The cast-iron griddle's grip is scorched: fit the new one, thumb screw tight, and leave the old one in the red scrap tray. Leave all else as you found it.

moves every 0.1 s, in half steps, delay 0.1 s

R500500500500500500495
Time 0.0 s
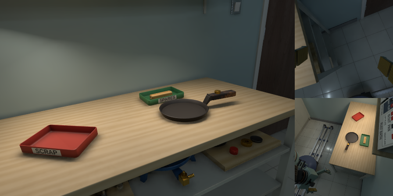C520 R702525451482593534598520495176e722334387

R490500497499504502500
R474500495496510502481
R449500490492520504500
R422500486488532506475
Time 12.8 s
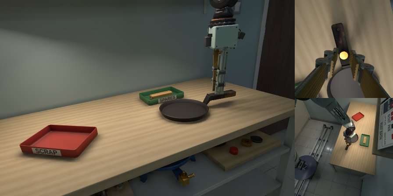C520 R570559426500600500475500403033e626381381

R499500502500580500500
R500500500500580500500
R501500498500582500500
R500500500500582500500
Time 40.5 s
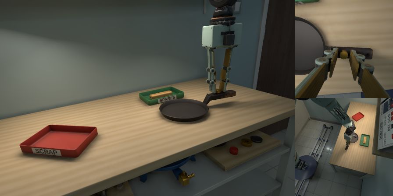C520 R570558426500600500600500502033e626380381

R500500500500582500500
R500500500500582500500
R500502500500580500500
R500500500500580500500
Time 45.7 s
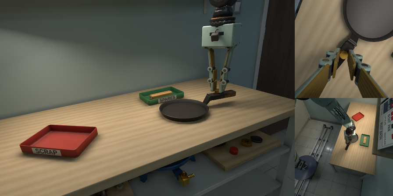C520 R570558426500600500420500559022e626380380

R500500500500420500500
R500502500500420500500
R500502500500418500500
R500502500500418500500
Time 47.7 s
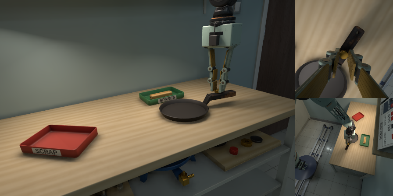C520 R570558426500600500576500435022e626380380

R500502500500418500500
R500502500500418500500
R500502500500418500500
R500502500500420500500
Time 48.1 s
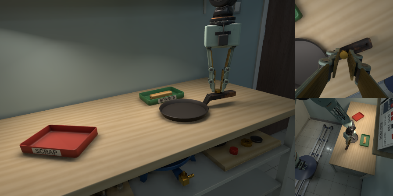C520 R570558426500600500600500491022e626380380

R500502500500420500500
R500502500500418500500
R500502500500424500500
R500502500500452500500
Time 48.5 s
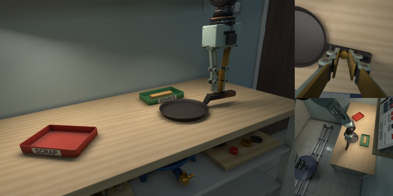C520 R570558426500600500587500549022e626380380

hold
hold
hold
R500502500500500500510
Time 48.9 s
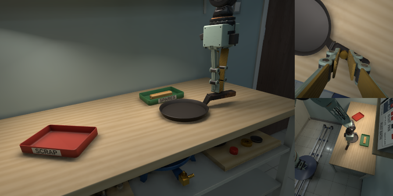C520 R570558426500600500579500561022e626380380

hold
hold
hold
R500500500500520500500
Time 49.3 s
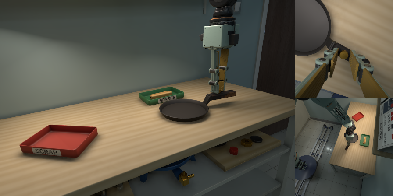C520 R570558426500600500579500561033e626380381

R500500500500552500500
R500500500500574500500
R500500500500582500500
R500500500500582500500
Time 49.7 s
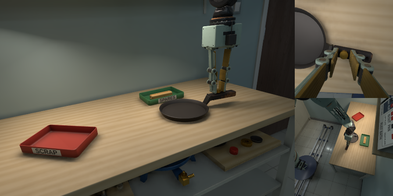C520 R570558426500600500599500517033e626380381

R500500500500582500500
R500500500500582500500
R500500500500580500500
R500500500500580500500
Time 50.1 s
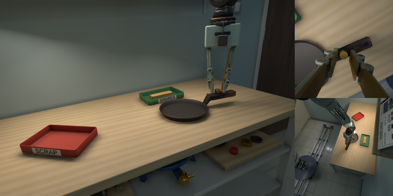C520 R570558426500600500590500457033e626380381

R500500500500582500500
R500500500500582500500
R500500500500580500500
R500500500500582500500
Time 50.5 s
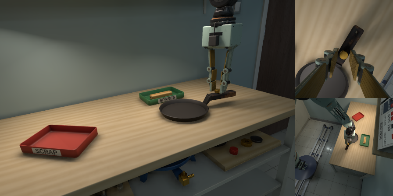C520 R570558426500600500550500413033e626380380

R500500500500582500500
R500500500500582500500
R500500500500582500500
R499500502500580500500
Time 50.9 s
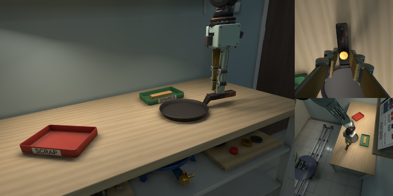C520 R570558426500600500490500401033e626380380

R499500502500580500500
R500500500500582500500
R501500498500582500500
R500500500500582500500
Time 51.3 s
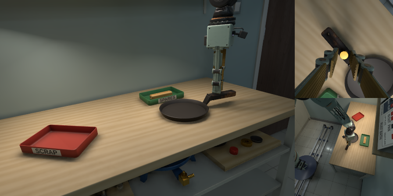C520 R570558426500600500435500424033e626380380

R500500500500582500500
R500500500500582500500
R500500500500580500500
R500500500500582500500
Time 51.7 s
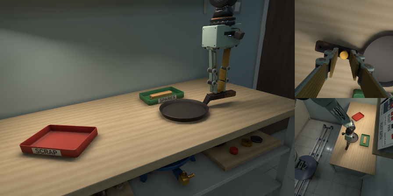C520 R570558426500600501403500476033e626380380

R500500500499582502500
R500500500499580502500
R500500500500580500500
R500500500500582500500
